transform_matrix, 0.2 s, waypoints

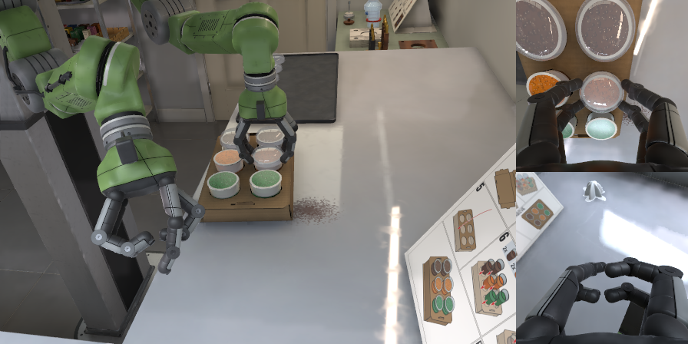R 411 -529 181, 35 -61 -71, -87 -50 0, 0, tips 0 0 147, 18 11 108, -18 11 108, -18 -11 108. L 463 -117 74, 0 0 -100, 100 10 0, 54, tips 19 35 147, 18 -36 147, -18 -35 147, -18 34 147. Base. Camera 618 -856 545, -20 80 -56, 98 17 -9
right matrix: 0.354 -0.866 0.354 0.411 -0.614 -0.501 -0.610 -0.529 0.706 -0.002 -0.709 0.181; gripper: 0.000; thumb: 0.000 0.000 0.147; index: 0.018 0.011 0.108; middle: -0.018 0.011 0.108; ring: -0.018 -0.011 0.108
left matrix: -0.096 0.995 -0.001 0.463 0.995 0.096 0.003 -0.117 0.003 -0.001 -1.000 0.074; gripper: 0.054; thumb: 0.019 0.035 0.147; index: 0.018 -0.036 0.147; middle: -0.018 -0.035 0.147; ring: -0.018 0.034 0.147
base: 0.000 0.000 0.000

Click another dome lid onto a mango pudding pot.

right matrix: 0.354 -0.866 0.354 0.410 -0.614 -0.501 -0.611 -0.529 0.706 -0.002 -0.708 0.180; index: 0.018 0.011 0.109
left matrix: -0.096 0.995 -0.001 0.463 0.995 0.096 0.002 -0.117 0.002 -0.001 -1.000 0.071; gripper: 0.039; thumb: 0.019 0.031 0.146; index: 0.018 -0.030 0.146; middle: -0.018 -0.029 0.146; ring: -0.018 0.028 0.146
